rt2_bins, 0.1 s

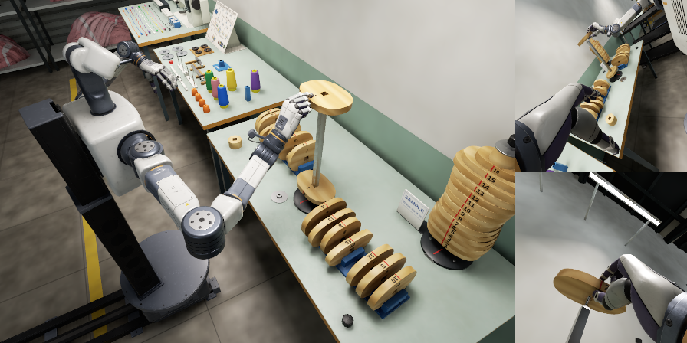R 534 -445 488, 99 -9 4, -4 1 100, 7, tips 15 33 124, 15 64 125, 7 45 63, -10 43 56, -22 41 51. L 355 251 334, 12 -32 -94, -32 88 -34, 96, tips 15 12 123, 21 -106 124, 4 -106 125, -13 -107 122, -28 -104 102. Base. Camera -110 -998 998, 44 58 -69, 76 -65 -6

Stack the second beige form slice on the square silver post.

0 128 128 122 128 128 128 255 128 128 128 128 128 128 128 128 128 128 128 128 128 128 128 128 128 128 128 128 128 0 128 128 128 128 128 128 128 128 128 128 128 128 128 128 128 128 128 128
